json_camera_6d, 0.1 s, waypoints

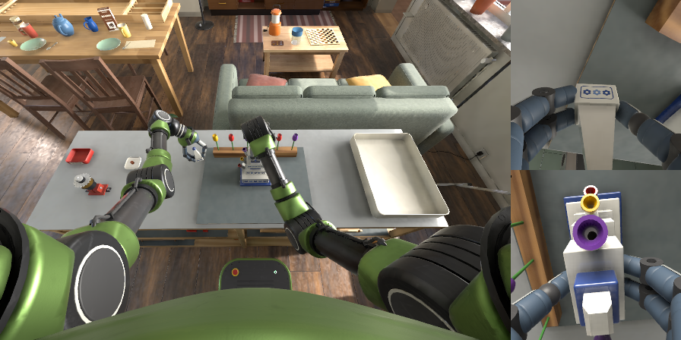R 0 -76 855, 0 50 86, 1 86 -50, 36, tips 0 -26 145, 12 27 146, -12 27 147. L -282 -68 963, 18 67 72, 94 -34 8, 30, tips 0 24 145, 12 -24 146, -12 -23 146. Base. Head 0 60. Camera 1734, 0 -49 -87
{"right": {"position": [0.000, -0.076, 0.855], "rotation": [1.000, -0.010, 0.000, 0.009, 0.864, -0.504], "gripper": 0.036, "thumb": [0.000, -0.026, 0.145], "index": [0.012, 0.027, 0.146], "middle": [-0.012, 0.027, 0.147]}, "left": {"position": [-0.282, -0.068, 0.963], "rotation": [-0.297, -0.659, 0.691, 0.938, -0.336, 0.083], "gripper": 0.030, "thumb": [0.000, 0.024, 0.145], "index": [0.012, -0.024, 0.146], "middle": [-0.012, -0.023, 0.146]}, "base": [0.000, 0.000, 0.000], "head": [-0.002, 1.052]}

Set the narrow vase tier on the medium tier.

{"right": {"position": [-0.001, -0.071, 0.862], "rotation": [1.000, -0.008, 0.001, 0.007, 0.868, -0.496], "gripper": 0.022, "thumb": [0.000, -0.005, 0.137], "index": [0.012, 0.009, 0.141], "middle": [-0.012, 0.009, 0.142]}, "left": {"position": [-0.281, -0.068, 0.962], "rotation": [-0.292, -0.662, 0.690, 0.940, -0.333, 0.078], "gripper": 0.016, "thumb": [0.000, 0.004, 0.138], "index": [0.012, -0.007, 0.140], "middle": [-0.012, -0.003, 0.140]}, "base": [0.000, 0.000, 0.000], "head": [-0.005, 1.041]}
